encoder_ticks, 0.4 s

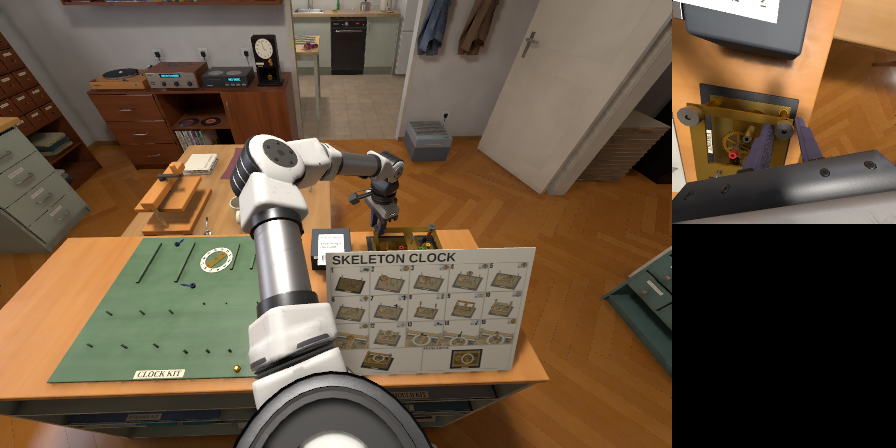R joints -20 108 120 82 67 64 -165, 811 -148 77, 1 1 -100, 92 39 1, 31. Torso joints 669. Base. Camera 251 -2 662, 70 -2 -71, -3 -100 0
1820,3272,3412,2981,2810,2781,169,31,669,0,0,2048

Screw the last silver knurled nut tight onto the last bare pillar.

1820,3272,3412,2981,2811,2781,170,0,669,0,0,2048
